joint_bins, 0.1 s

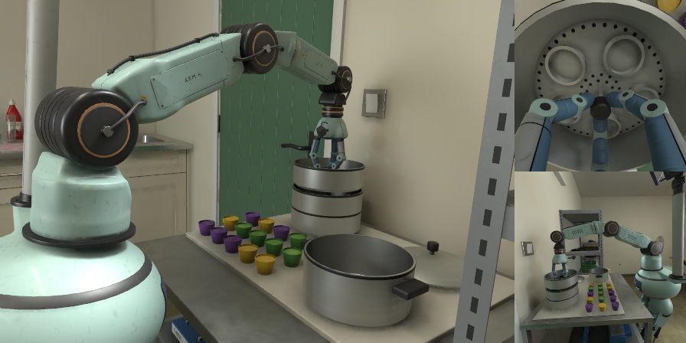R joints -15 56 43 -1 76 -75, 655 172 185, 0 0 -100, 0 100 0, 17, tips 0 -16 146, 15 8 146, -14 9 146. Torso joints 306. Base. Camera -121 -662 394, 53 83 -19, 85 -53 3

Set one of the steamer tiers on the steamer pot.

130 120 139 128 125 126 5 128 128 128 128 128 128 128 128 128 128 128 128 128
